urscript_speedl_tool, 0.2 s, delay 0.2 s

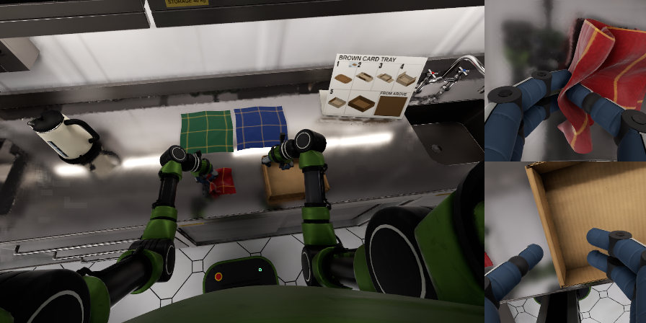R 138 781 415, 0 98 17, 100 0 -2, 40, tips 0 -29 145, 12 28 146, -12 28 147. L -151 891 399, 11 99 1, 98 -11 14, 0, tips 0 9 143, 12 -2 146, -12 -2 145. Base. Camera 928, 0 88 48, 100 0 0

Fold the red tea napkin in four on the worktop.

speedl(in_tool([0.000, 0.000, 0.000, 0.00, 0.00, 0.00]), a=5) # right
rq_move(173) # right
set_thumb([0.000, 0.000, 0.000]) # right
set_index([0.000, 0.000, 0.000]) # right
set_middle([0.000, 0.000, 0.000]) # right
speedl(in_tool([-0.001, -0.036, 0.007, -0.03, -0.03, 0.00]), a=5) # left
rq_move(255) # left
set_thumb([0.000, 0.000, 0.000]) # left
set_index([0.000, 0.000, 0.000]) # left
set_middle([0.000, 0.000, 0.000]) # left
set_base([0.000, 0.000, 0.00])
